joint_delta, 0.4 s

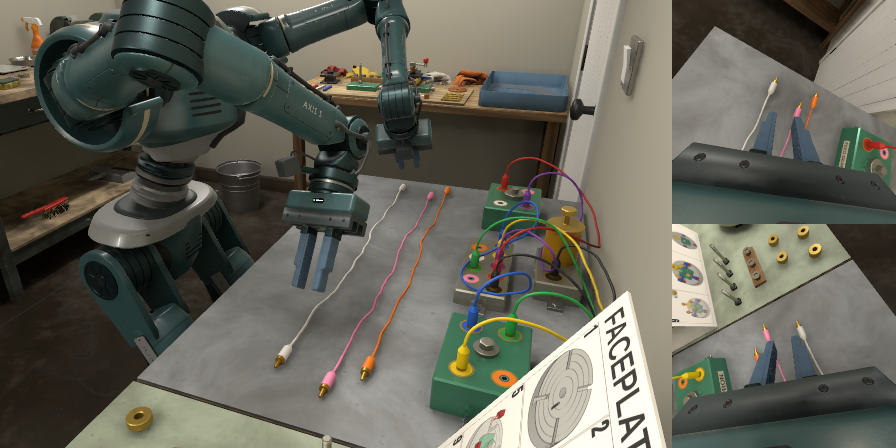R joints 113 30 -130 112 89 -96 -2, 407 -265 109, 0 -63 -77, -97 18 -15, 22. L joints 114 30 -132 111 89 -94 -2, 412 270 104, 0 63 -78, 97 20 16, 22. Torso joints 404. Base. Camera 657 -809 484, -33 84 -44, 93 36 0

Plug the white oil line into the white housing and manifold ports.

R450434436525467467475500 L466487415547433460446500 B500500500
